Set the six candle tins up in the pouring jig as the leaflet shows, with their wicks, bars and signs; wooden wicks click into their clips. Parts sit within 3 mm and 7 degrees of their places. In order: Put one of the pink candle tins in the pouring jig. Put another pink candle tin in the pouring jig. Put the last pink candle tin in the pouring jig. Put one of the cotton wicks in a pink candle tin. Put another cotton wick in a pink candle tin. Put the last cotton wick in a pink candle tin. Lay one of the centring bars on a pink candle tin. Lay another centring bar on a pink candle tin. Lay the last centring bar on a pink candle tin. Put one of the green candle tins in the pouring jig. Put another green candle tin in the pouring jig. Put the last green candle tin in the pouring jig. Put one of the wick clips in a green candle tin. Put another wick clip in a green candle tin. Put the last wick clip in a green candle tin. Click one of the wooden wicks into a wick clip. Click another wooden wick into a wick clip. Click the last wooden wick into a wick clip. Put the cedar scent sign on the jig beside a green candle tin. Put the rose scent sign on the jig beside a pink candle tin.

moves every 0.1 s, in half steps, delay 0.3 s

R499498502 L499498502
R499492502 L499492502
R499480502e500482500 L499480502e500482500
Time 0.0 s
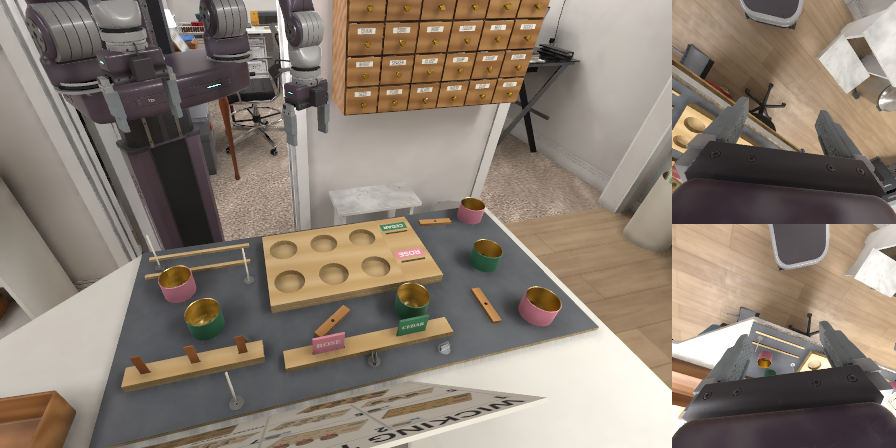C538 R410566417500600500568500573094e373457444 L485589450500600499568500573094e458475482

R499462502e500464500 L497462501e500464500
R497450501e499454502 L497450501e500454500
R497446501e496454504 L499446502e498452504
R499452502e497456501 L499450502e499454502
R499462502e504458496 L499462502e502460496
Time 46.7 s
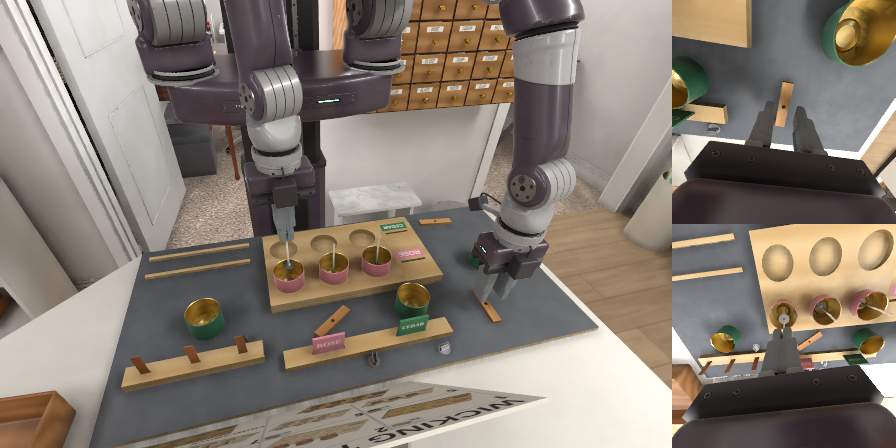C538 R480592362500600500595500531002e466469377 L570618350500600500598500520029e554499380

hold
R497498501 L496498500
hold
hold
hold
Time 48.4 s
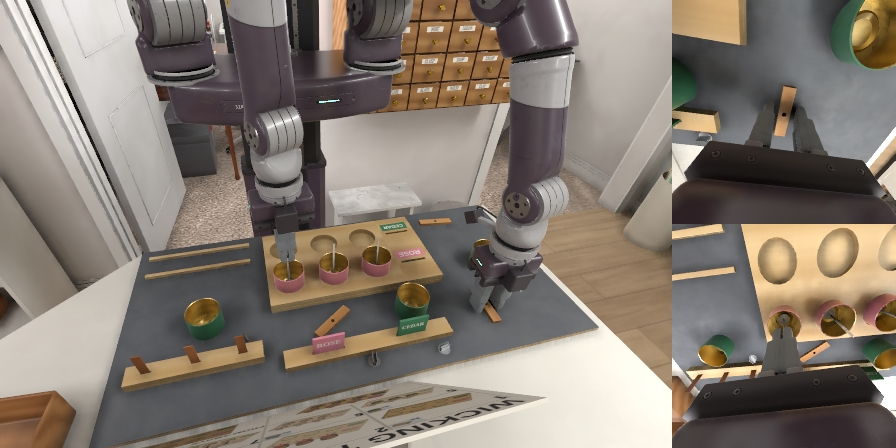C538 R480604362500600500595500531002e470478372 L570624350500600500598500521029e555505379

hold
hold
hold
hold
hold
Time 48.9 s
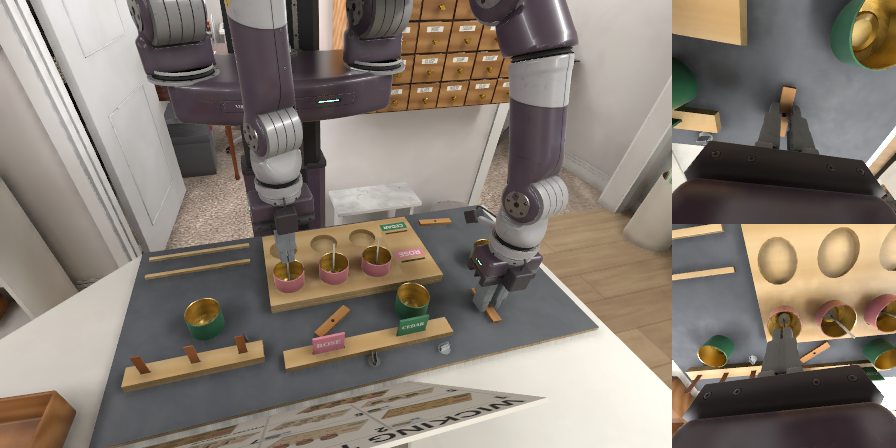C538 R480605362500600500595500531002e470479372 L570624350500600500598500521015e555505379

R499500502500500500515
hold
hold
R497498501
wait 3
R499476502 L496480503
R497456501500502500500 L489462504
R494450499500514500500 L471450512
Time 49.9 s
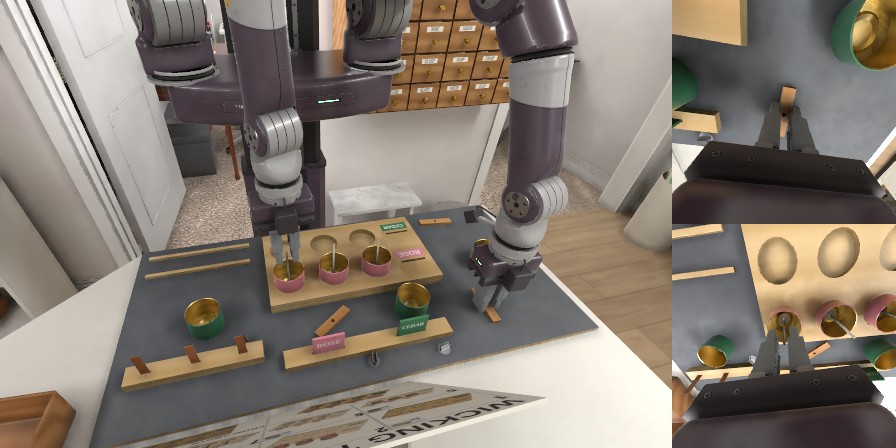C538 R480605362500600500595500531017e470479372 L570624350500600500598500521015e555505379

R487458495500530500500 L452450520
R479468492500548500500 L431450526500498500500
R477480488500560500500 L420452529
R476488486500568500500 L415452531
R476490486500570500500 L414454533502498501500
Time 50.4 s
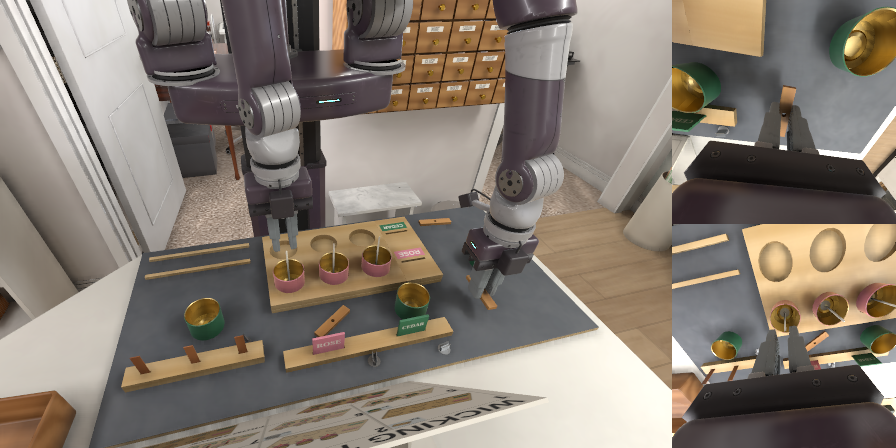C538 R479597361500600500597500525017e466471375 L566617351500600499598500521015e551495381

R476490486500570500500 L413456534
R477490488500568500500 L413456534
R480492490500558500500 L416458533
R486494493500544500500 L421464532502498501500
R491496495500524500500 L438480525
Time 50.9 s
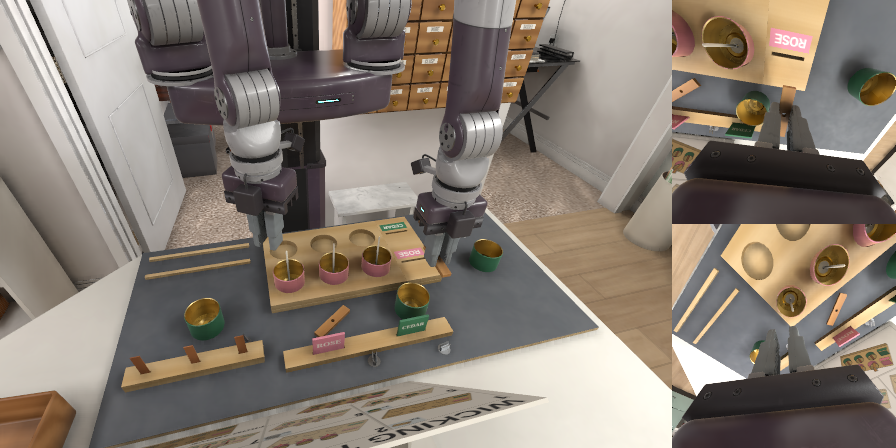C538 R473592357500600500593500462017e461468374 L543603359501600499597499522015e536481384

L455492518
L475498510
hold
hold
hold
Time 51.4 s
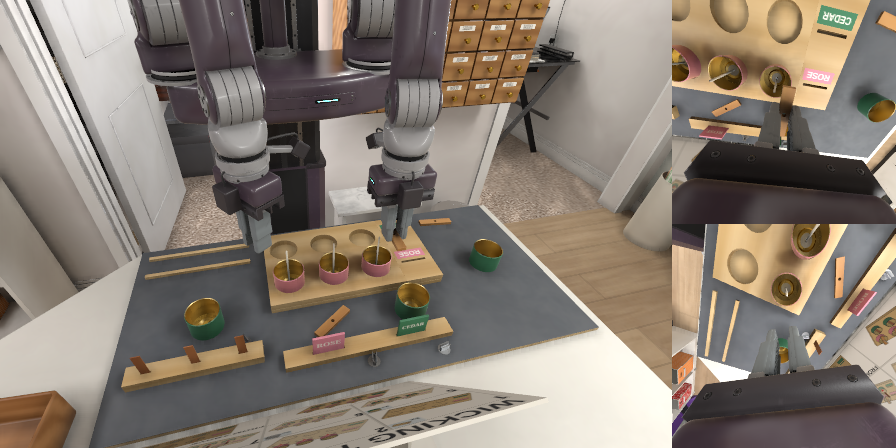C538 R470591355500600500575500434017e458468373 L525596366501600500597499523015e524473388

hold
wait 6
L501500503
hold
hold
hold
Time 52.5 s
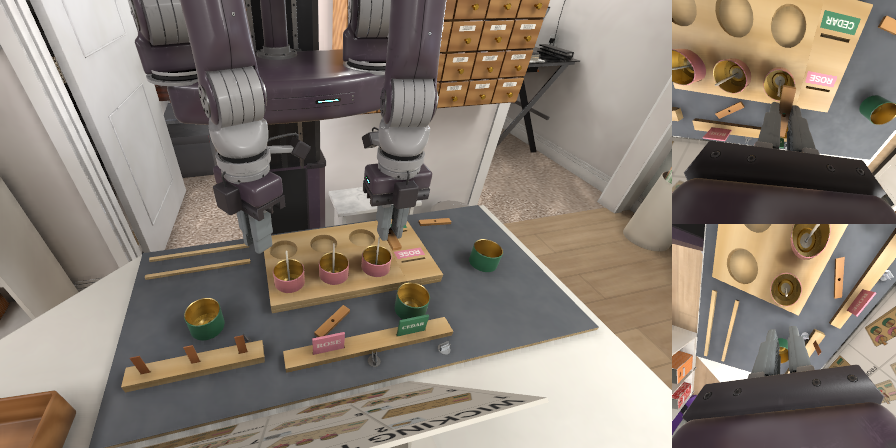C538 R470591355500600500575500434017e458468373 L525597366500600500597500523015e523473388

L488500514
L479504523
L480508521
L487512513500498500500
L495514506
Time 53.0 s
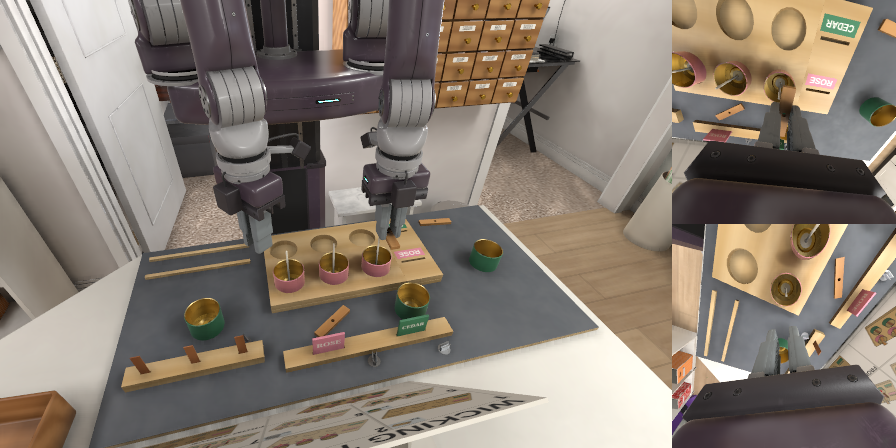C538 R470591355500600500575500434017e458468373 L523597368500600500597500523015e523473388

L498516504
L499522502
L499528502
L499536502
L499540502
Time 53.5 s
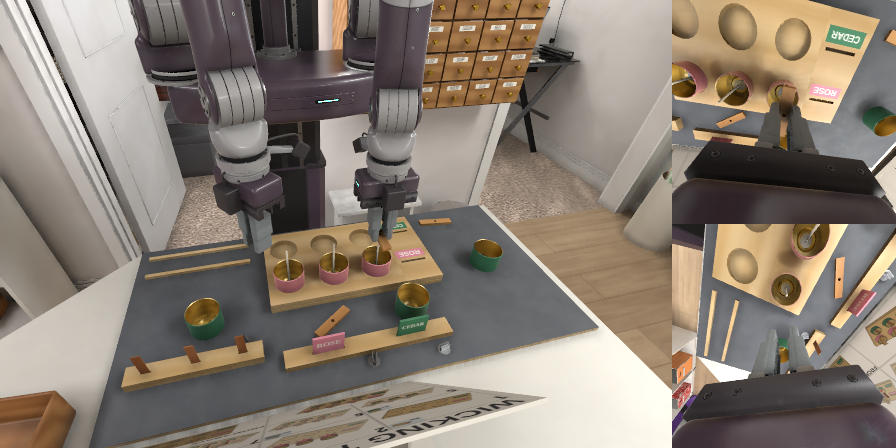C538 R470591355500600500575500434017e458468373 L521601370500600500597500524015e521475387

L499534502
L499526502
hold
L499502502
hold
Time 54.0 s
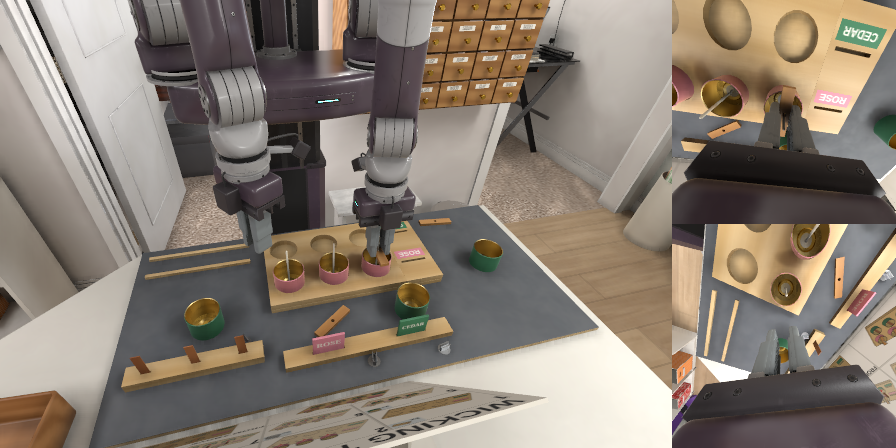C538 R470591355500600500575500434017e458468373 L521610370500600500597500524015e521484383

hold
L499500502500500500510
L499500502500500500506
hold
hold
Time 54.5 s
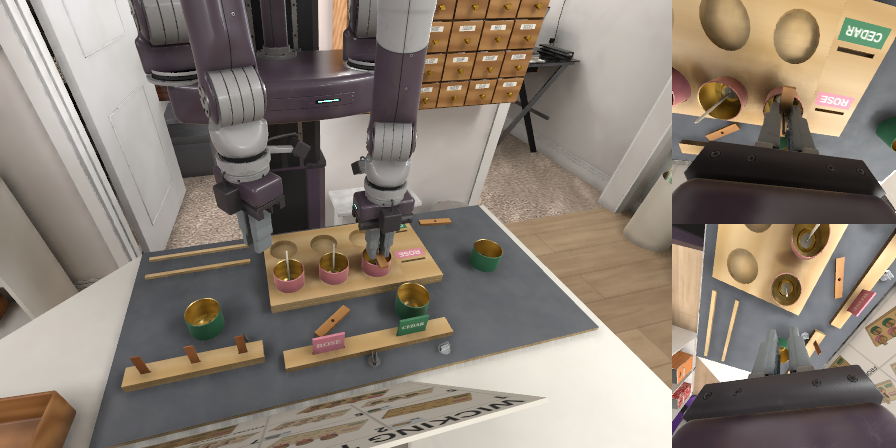C538 R470591355500600500575500434017e458468373 L521612370500600500597500524015e521485382

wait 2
L499476502
L501454503
L501436503
L504428506500496500508
L512438517500486500500
